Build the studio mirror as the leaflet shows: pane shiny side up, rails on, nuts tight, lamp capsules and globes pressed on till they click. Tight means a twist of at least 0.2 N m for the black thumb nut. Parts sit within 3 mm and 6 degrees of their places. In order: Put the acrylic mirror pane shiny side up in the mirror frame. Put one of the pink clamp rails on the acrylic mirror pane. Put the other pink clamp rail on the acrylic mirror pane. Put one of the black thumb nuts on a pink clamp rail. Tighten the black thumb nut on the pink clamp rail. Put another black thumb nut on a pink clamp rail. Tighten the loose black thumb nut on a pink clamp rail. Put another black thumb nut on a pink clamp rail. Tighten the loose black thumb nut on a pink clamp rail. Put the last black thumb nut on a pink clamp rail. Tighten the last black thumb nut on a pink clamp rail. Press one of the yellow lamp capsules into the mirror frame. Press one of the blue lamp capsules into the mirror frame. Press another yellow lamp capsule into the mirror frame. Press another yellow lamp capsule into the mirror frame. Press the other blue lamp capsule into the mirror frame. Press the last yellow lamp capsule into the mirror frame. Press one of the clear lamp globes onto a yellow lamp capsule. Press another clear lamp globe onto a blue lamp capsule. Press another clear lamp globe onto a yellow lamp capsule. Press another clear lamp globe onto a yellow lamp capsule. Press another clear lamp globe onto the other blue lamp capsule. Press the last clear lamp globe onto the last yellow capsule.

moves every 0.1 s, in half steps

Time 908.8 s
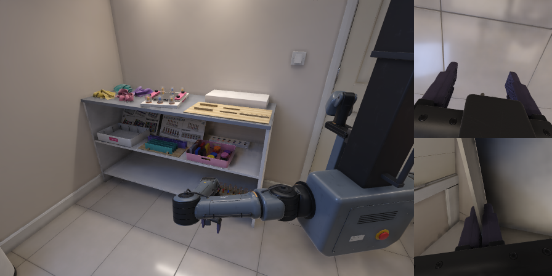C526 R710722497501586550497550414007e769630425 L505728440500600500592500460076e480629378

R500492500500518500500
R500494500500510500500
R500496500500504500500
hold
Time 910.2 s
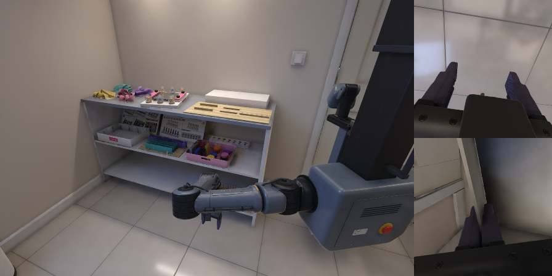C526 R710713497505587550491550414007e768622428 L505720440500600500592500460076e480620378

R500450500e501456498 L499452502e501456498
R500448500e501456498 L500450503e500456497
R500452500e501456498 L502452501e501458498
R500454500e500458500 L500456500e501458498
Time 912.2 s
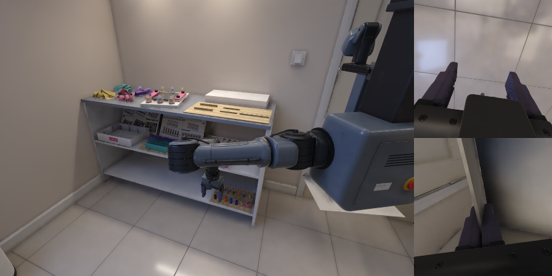C526 R710666497505587550491550414007e768575428 L505673440500600500592500460076e480574378

R500456500e500456500 L500458500e500458500
R500454500e500458500 L500456500e500458500
R500458500e500458500 L500458500e500458500
R500460500e500458500 L500460500e500458500
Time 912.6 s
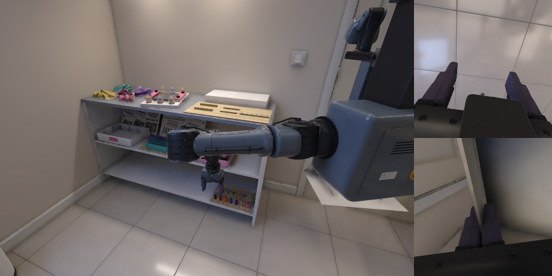C526 R710656497505587550491550414007e768566428 L505663440500600500592500461076e480564378

R500456500e500458500 L500460500e500458500
R501456498e500458500 L500458503e500458500
R500458500e500458500 L502458501e499460502
R500456500e500458500 L500458500e500460500
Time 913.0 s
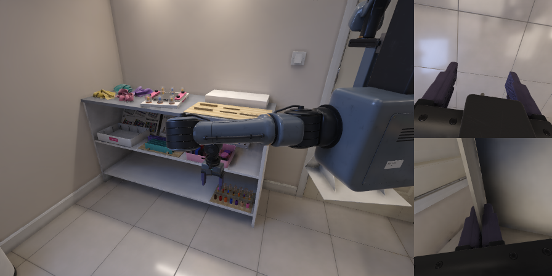C526 R710647497505587550491550414007e768557428 L505654440500600500592500461076e480555378

R500458500e500460500 L500460500e500460500
R502458501e500460500 L500460500e500460500
R500460500e500460500 L500460500e500460500
R500458500e500460500 L500460500e500460500
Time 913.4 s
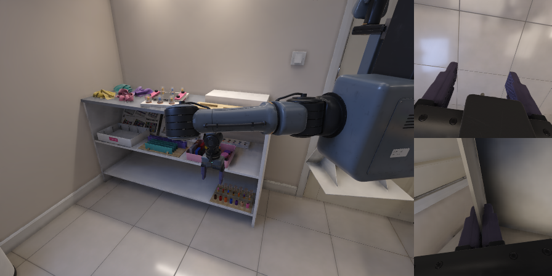C526 R710638498505587550491550414007e768548428 L505645440500600500592500460076e480546378

R501460498e500460500 L500462500e500460500
R500460500e500460500 L500462500e499460502
R500460500e500460500 L502462501e500460503
R500464500e499460502 L502466501e500460503
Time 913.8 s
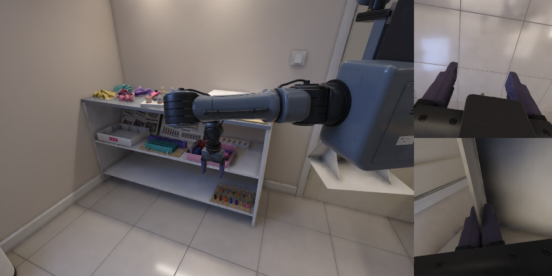C526 R710629497505587550491550414007e768539428 L505636440500600500592500460076e480538378

R502470501e499462502 L500472500e499462504
R500478500e499472502 L500478500e500472503
R500484500e499484502 L500484500e500484500
R500490500e500492500 L500490500e501492498
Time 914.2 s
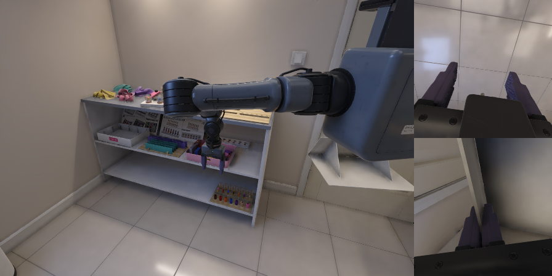C526 R710625498505587550491550414007e768533429 L505632440500600500592500460076e480531379

hold
hold
hold
R500494500 L500498500
R500490500 L500494500
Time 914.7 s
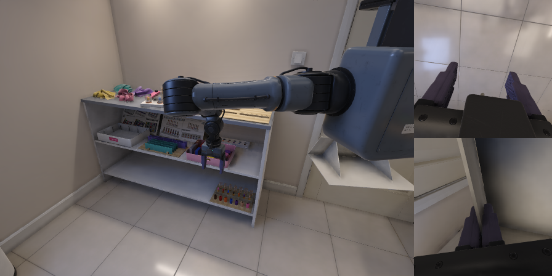C526 R710624497505587550491550414007e768533428 L505631440500600500592500461076e480531378

R500484500e500486500 L500486500e500486500
R500478500e500474500 L500478500e499476502
R502470501e500468500 L500472503e499468502
R502464501e500464500 L502466501e500464500
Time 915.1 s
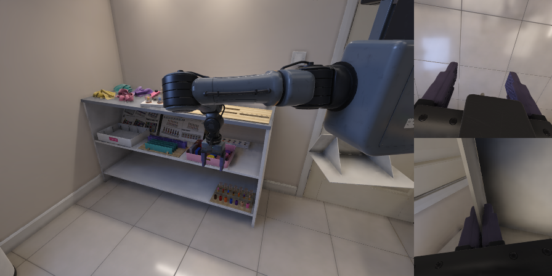C526 R710620498505586550491550414007e768528428 L505627440500600500592500461076e480526378

R501458498e500458500 L500458500e500458500
R500452500e500456500 L500452500e501456498
R500446500e501454498 L500446500e500456497
R500448500e501456498 L500450500e500458497
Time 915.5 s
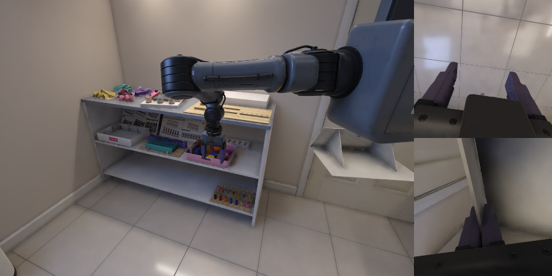C526 R710609498505587550491550414007e768518428 L505616440500600500592500460076e480517378

R500452500e501458498 L500454500e500458500
R500456500e500458500 L500458500e500458500
R500458500e500458500 L500460503e499458502
R500458500e500458500 L500460500e499458502
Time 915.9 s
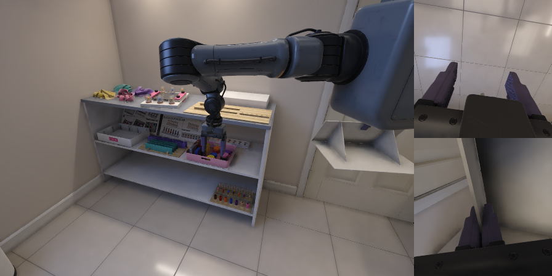C526 R710600497505587550491550414007e768509428 L505607440500600500592500461076e480508378

R501456498e500456500 L500458500e500458500
R500454500e500456500 L500456500e500458500
R500458500e500458500 L502458501e500458500
R500458500e500458500 L502458501e500458500
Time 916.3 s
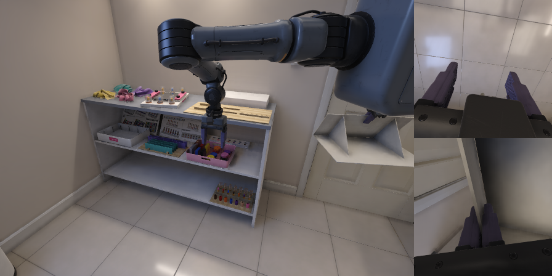C526 R710591498505587550491550414007e768500428 L505598440500600500592500461076e480498378

R500458500e500458500 L500460500e500458500
R500456500e500458500 L500458500e500458500
R500458500e500458500 L500458500e500458500
R500456500e500458500 L500456500e500458500
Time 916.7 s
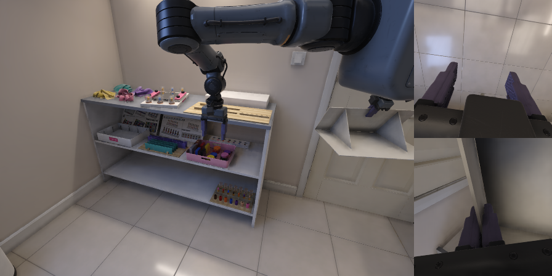C526 R710581497505587550491550414007e768490428 L505588440500600500592500460076e480489378

R500456500e500458500 L500458500e500458500
R500456500e500458500 L500458500e500458500
R500458500e500458500 L500460500e500458500
R500458500e500458500 L500458500e500458500
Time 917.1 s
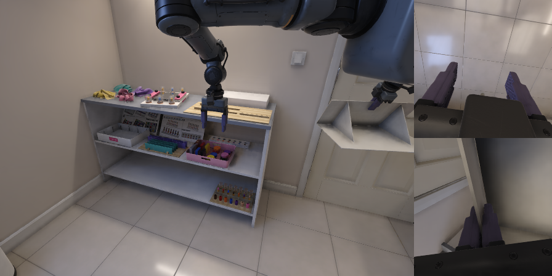C526 R710571497505587550491550414007e768481428 L505578440500600500592500461076e480480378

R500456500e500456500 L500458500e500458500
R500456500e500456500 L502458501e500458500
R500456500e500458500 L502458501e500458500
R501458498e500458500 L500460500e500458500
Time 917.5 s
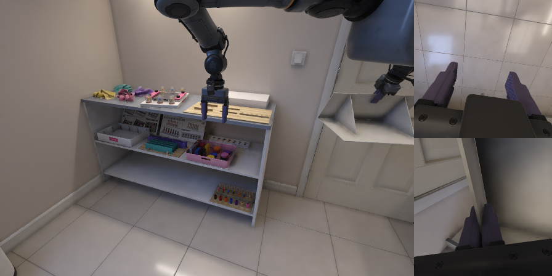C526 R710562498505587550491550414007e768472428 L505569440500600500592500460076e480470378

R501456498e501458498 L500458500e500458500
R502456501e500458500 L500456500e500458500
R500458500e500458500 L499458502e500458500
R500456500e500458500 L500460500e500458500
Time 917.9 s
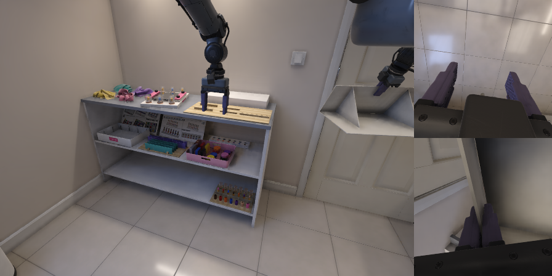C526 R710553497505587550491550414007e768462428 L505560440500600500592500461076e480461378

R500458500e500458500 L500460500e500458500
R500458500e500458500 L500458500e500458500
R500460500e499458502 L500460500e499458502
R500464500e499458502 L502466501e500460503
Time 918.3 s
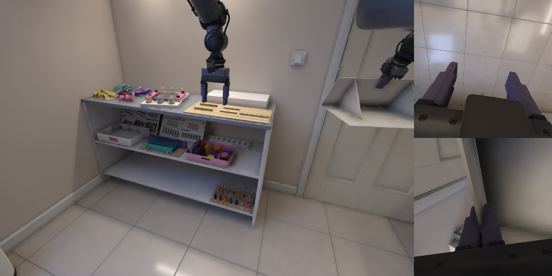C526 R710544497505587550491550414007e768453428 L505551440500600500592500461076e480452378

R500472500e499464502 L502474501e499464504
R500478500e499476502 L500480500e500476503
R501488498e500488500 L498488499e500488500
hold
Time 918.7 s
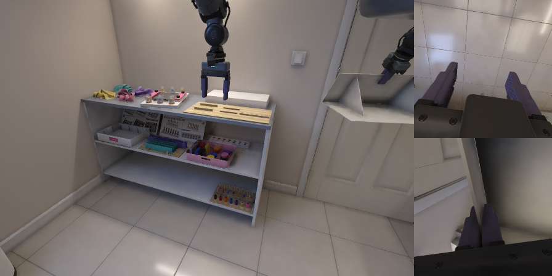C526 R710539497505587550491550414007e768448429 L505546440500600500592500460076e480446379

hold
hold
B501502500
B502505499
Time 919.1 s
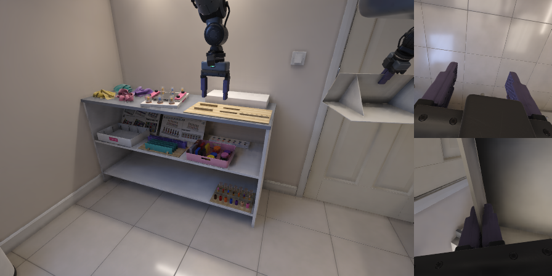C526 R710539498505587550491550414007e767448429 L504546440500600500592500460076e480446379

B503509498
B505514498
B507519497
L499498502 B508523496
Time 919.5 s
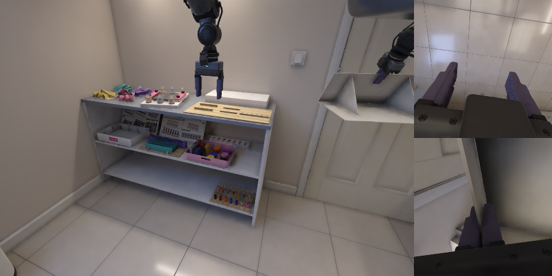C526 R705539498506587550490550414007e762448429 L499546442500600500592500460076e474446381

B510527496
R500498500 B511531495
B513535495
B514539494
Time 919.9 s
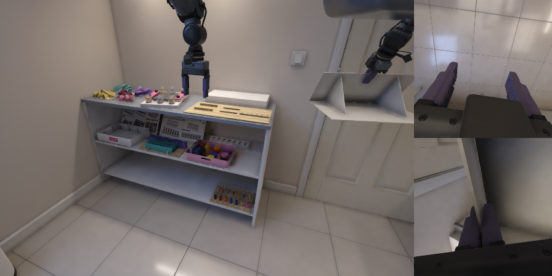C526 R690539500506587550489550414007e748448430 L484546448500600500591500458076e460446386

B515543493
B517546492
B518549492
B519553492
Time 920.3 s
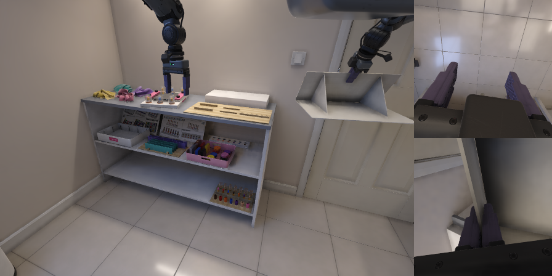C526 R671539503508587550487550415007e728448431 L464546456500600500590500456076e439446394

B520556492
B521558491
B522560490
B523562490
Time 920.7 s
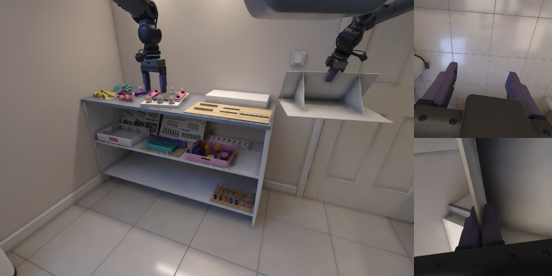C526 R648539507509587549484550415007e703448434 L439546466500600500589500454076e413446405

B524565490
B524566490
B524567489
B525568489
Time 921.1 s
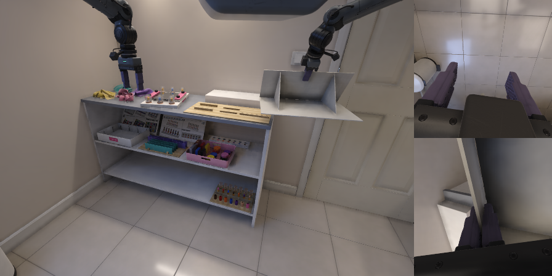C526 R621539513511587549482550415007e674448437 L411546478500600500587500451076e383446418

B525569489
B525569489
B525569489
B525569489
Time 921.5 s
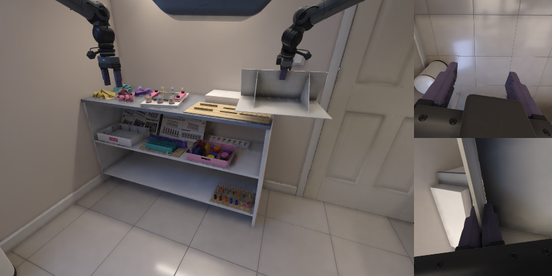C526 R597539519512587549479550416007e644448442 L385546490500600500586500448076e353446433

B525568489
B525567490
B525567490
B524566490
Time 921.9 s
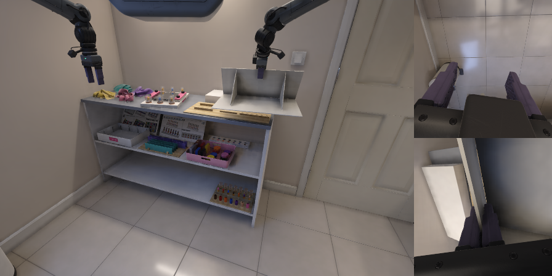C526 R566539527514587548476550417007e615448449 L354546507500600500584500445076e323446448

B523563490
B522561490
B522559490
B521556491
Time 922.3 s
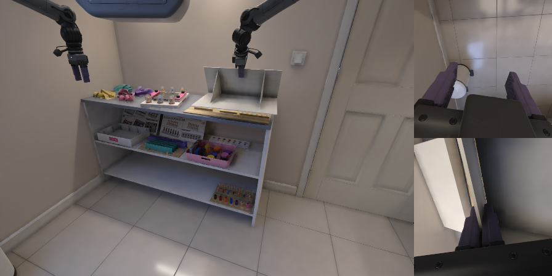C526 R545539534515587548474550418007e588448455 L333546519500600500582500443076e297446463

B519554492
B518551492
B517548492
B516544493
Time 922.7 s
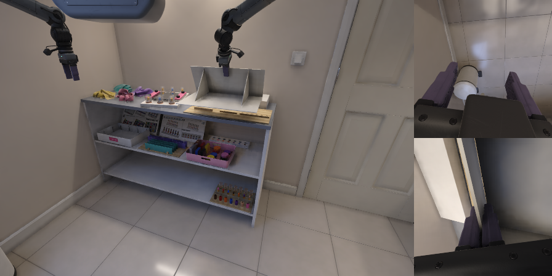C526 R526539541516587547472550418007e566448460 L313546531500600500581500441076e275446476

B515541494
B514537494
B512533494
B510529495
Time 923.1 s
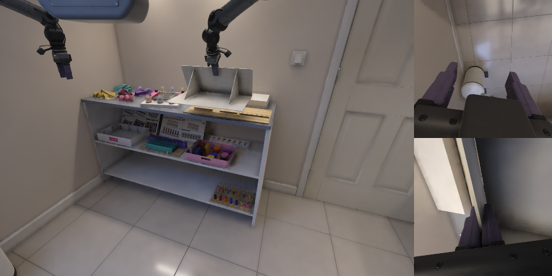C526 R510539547517587547470550419007e550448465 L297546541500600500579500439076e259446487

B509525497
B507520497
B506516497
B504511498
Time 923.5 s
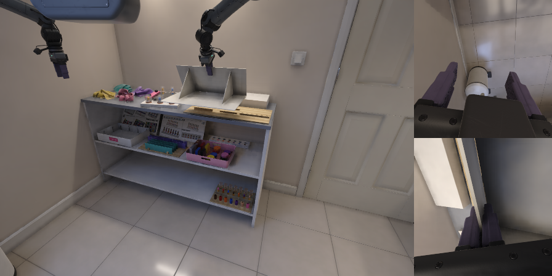C526 R502539549518587547469550419007e541448468 L289546546500600500579500438076e251446492

B502507499
hold
hold
hold
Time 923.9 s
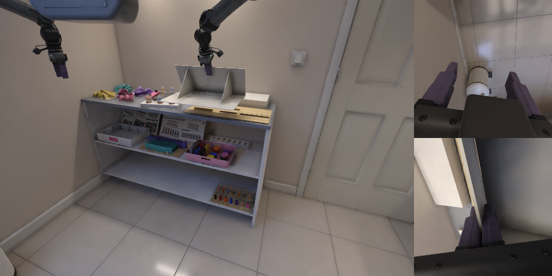C526 R502539550518587547469550419007e540448468 L289546546500600500579500438076e249446493

hold
R502500501
R515504510
R531512519
R549520532
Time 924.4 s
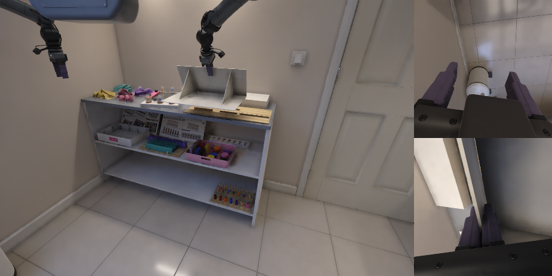C526 R504540551517587547469550419007e540448468 L289546546500600500579500438076e249446493

R560524540
R564524545
R565526543
R567528544
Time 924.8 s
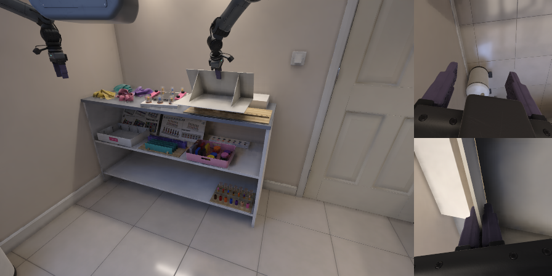C526 R518547561517587547469550419007e539449471 L288546546500600500579500438076e249446493

R565528543
R557526540
R550526533
R536524523
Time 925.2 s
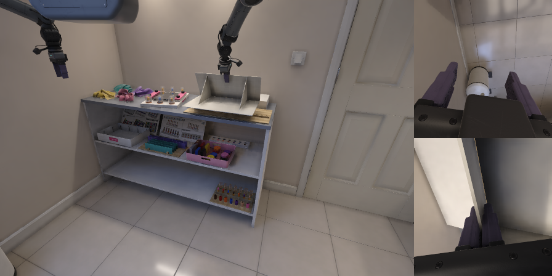C526 R531553570517587547469550419007e538451477 L289546546500600500579500438076e249446493

R521522512
R511522505
R508520506
R505522503
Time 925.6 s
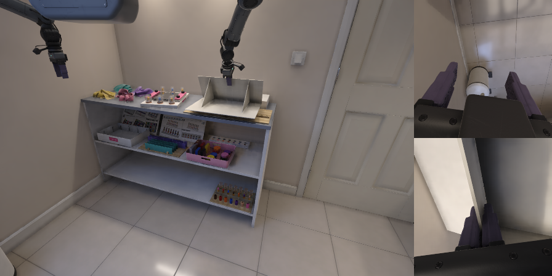C526 R535559573518586547469550419007e537453480 L288546546500600500579500438076e249446493

R502524501
R500522500e496504517
R502518501
R503508500
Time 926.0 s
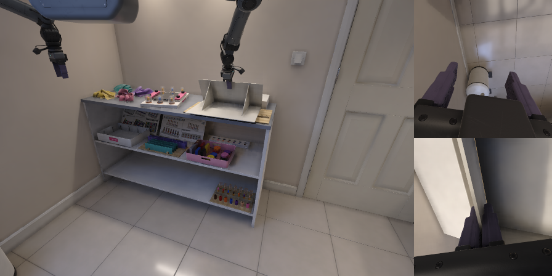C526 R535564573518586547469550419007e537455483 L289546546500600500579500438076e249446493

R500504497500500500533
hold
R498502499
hold
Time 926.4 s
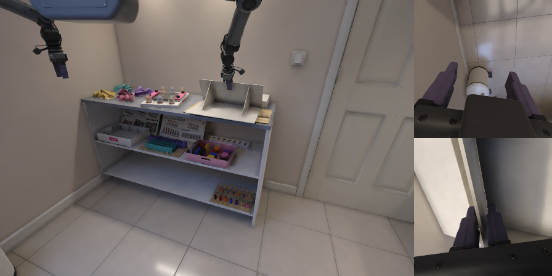C526 R535564573517586547469550419024e537455483 L289546546500600500579500438076e249446493

hold
hold
R500496500
R497482490
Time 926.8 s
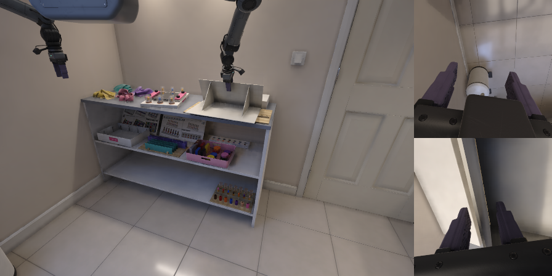C526 R535564573518586547469550419040e537455483 L289546546500600500579500438076e249446493

R492464480
R490448469
R486440461501500498500
R481452450508500496500
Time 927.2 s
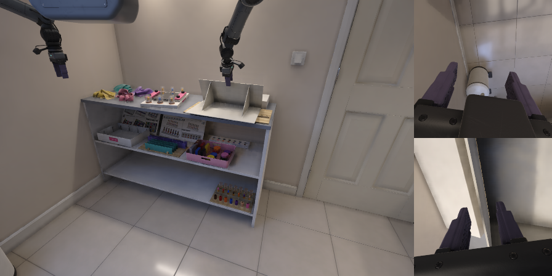C526 R533555568518586547469551419040e539450473 L289546546500600500579500438076e249446493

R475478441516500494500
R471504433523500492500
R471520430527500490500
R471526430529500491500
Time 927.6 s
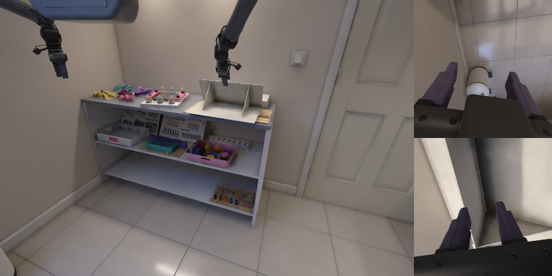C526 R528551554523578558472563427040e540448459 L289546546500600500579500438076e249446493

R474524433527500490500
R477524435527500490500
R478528438527500490500
R478532441527500490500e490574542
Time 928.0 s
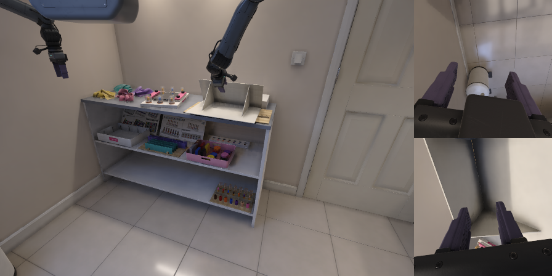C526 R522557540528563572477577441040e539453461 L289546546500600500579500438076e249446493

R481532447524500490500e483586535
R484530460520500492500
R490522476516500494500
R491520481512500494500
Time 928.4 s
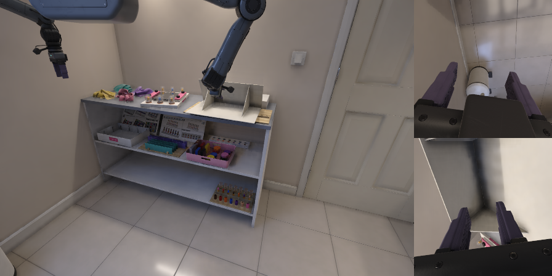C526 R518563529531548582482588455040e536468466 L289546546500600500579500438076e249446493

R489520480511500495500
R488520482512500496500e480550486
R489520480511500495500e481546457
R490524476511500495500e475548441
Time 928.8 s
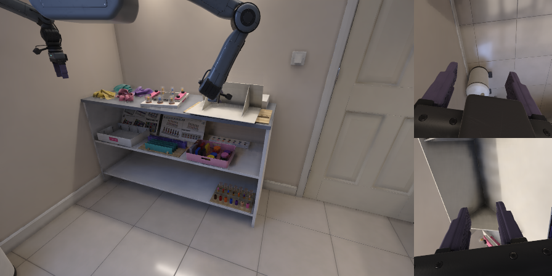C526 R516567526532541585485591462040e532479463 L289546547500600500579500438076e249446493

R492526477513500495500e469552437
R491530474513500495500e462554436
R491530474513500495500e457554440
R491530474516502494500e450554446
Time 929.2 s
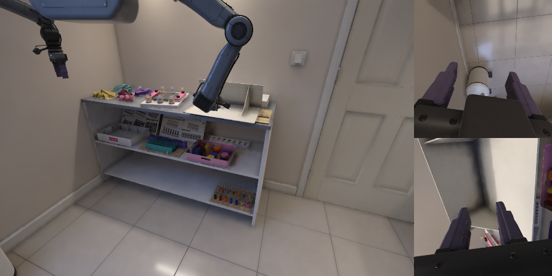C526 R514574520534530589489595472040e524490450 L289546546500600500579500438076e249446493

R488540472520500492500e428568439
R484554464526500491500e394588435
R486562464527502490500e370594448
R493560483521502491500e373584482
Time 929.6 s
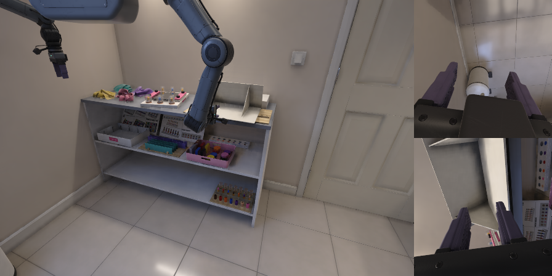C526 R512583513535513593495599488040e503508437 L289546546500600500579500438076e249446493

R502554504516500492500e378574517
R508542513512500494500e394560540
R505530511507500497500e418544547
R504518505
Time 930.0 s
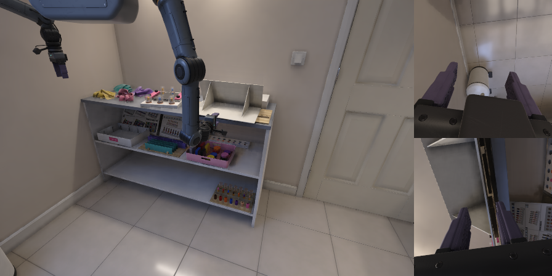C526 R512594514535500594500600500040e479522444 L288546546500600500579500438076e249446493

R502508501
hold
hold
hold
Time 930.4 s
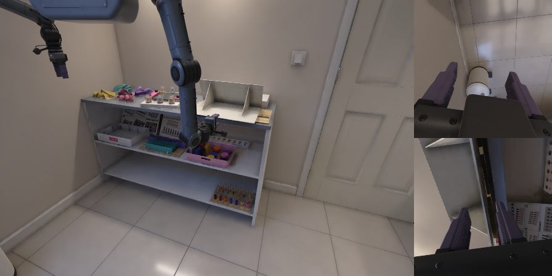C526 R512595514536500593500600500040e477523445 L289546546500600500579500438076e249446493

hold
hold
R504500508500500500481
R507502517
R510500527e505500503
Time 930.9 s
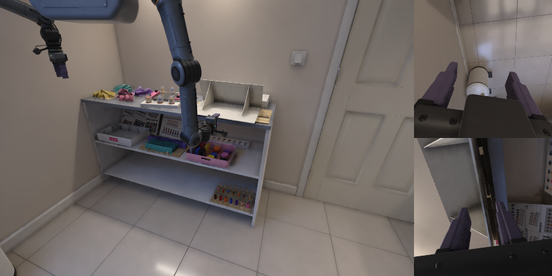C526 R513595517536500593500600500035e477523446 L289546546500600500579500438076e249446493

R513502531e508498499
R514502532e509498504
R514500536e510498507
R515500538e509498509
